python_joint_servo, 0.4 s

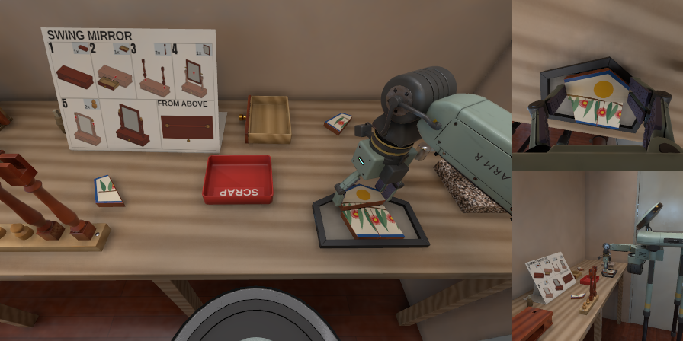R joints 99 102 -77 122 -73 95 12, 542 -229 41, 0 0 -100, 23 -97 0, 98. Torso joints 609. Base. Head 0 49. Camera 234 0 476, 66 0 -75, 0 -100 0
arm.servo_j([1.728, 1.778, -1.344, 2.133, -1.270, 1.650, 0.207])
arm.gripper.move(0.098)
torso.move(0.609)
base.move(0.000, 0.000, 0.000)
head.move(-0.002, 0.850)

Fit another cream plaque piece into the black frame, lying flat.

arm.servo_j([1.735, 1.773, -1.350, 2.144, -1.278, 1.645, 0.208])
arm.gripper.move(0.088)
